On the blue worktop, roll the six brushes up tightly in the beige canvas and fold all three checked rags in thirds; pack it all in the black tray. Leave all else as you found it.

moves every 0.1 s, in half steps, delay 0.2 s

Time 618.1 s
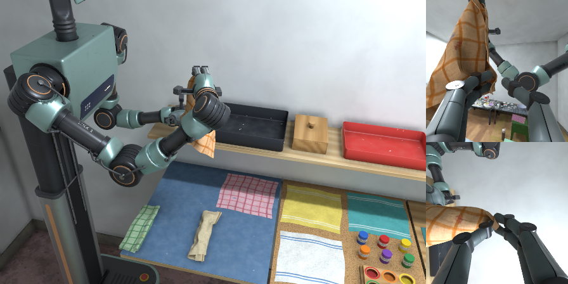C534 R489616509484504599505400505000t500493646i512502647m488501647e441666465 L474663521505459409400500495012t500515646i512486647m488486647e394699591

Lt500494500i500506500m500506500
Lt500494500i500506500m500506500
Lt500494500i500506500m500506500
L498498501t500494500i500506500m500506500
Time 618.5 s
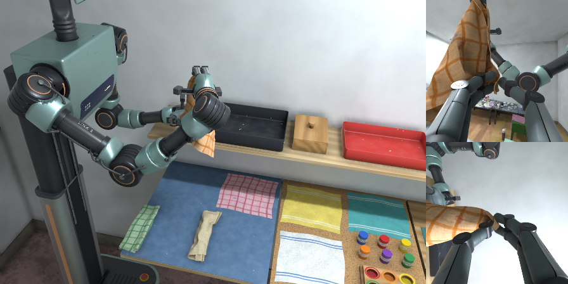C534 R489616509484504599505400505000t500493646i512502647m488501647e441666465 L475663521505459409400500495000t500509646i512492647m488492647e395700591

Lt500497499i500503499m500503499
Lt500489495i500509496m500509496
Lt500483491i500514493m500515493
Lt500480489i500516492m500516492
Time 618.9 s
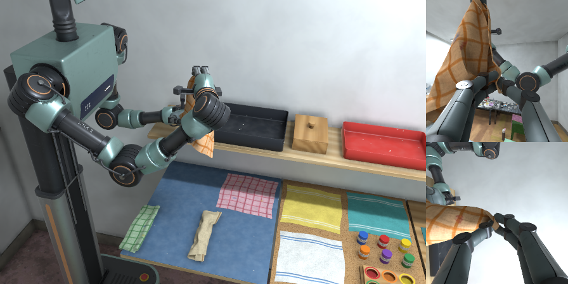C534 R489616509484504599505400505000t500493646i512502647m488501647e441666465 L475663521505459409400500495000t500507647i512495648m488495648e395700591

Lt500481490
Li500515493
hold
hold
